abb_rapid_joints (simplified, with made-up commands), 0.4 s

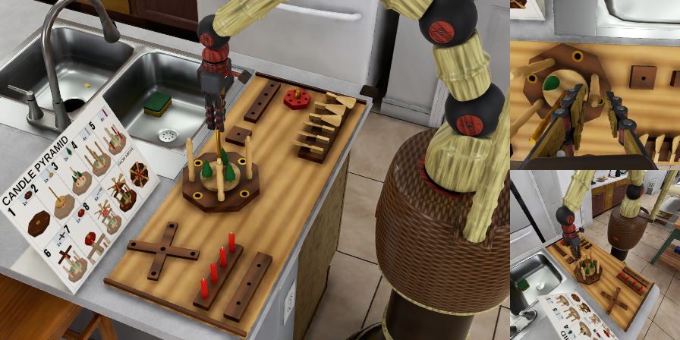R joints 4 26 30 78 0 45 -5, 667 -46 178, 0 0 -100, 1 -100 0, 28. Torso joints 424. Base. Camera 94 1247 1385, 24 -67 -70, -94 -34 0
MoveAbsJ [4.3,26.0,30.2,78.4,0.1,44.9,-4.8], v10, fine, tool0;
g_MoveTo 28.2;
Set_torso [423.8];
Set_base [0.0,0.0,0.0];

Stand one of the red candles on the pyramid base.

MoveAbsJ [2.8,20.6,27.9,80.4,0.1,50.8,-3.3], v200, fine, tool0;
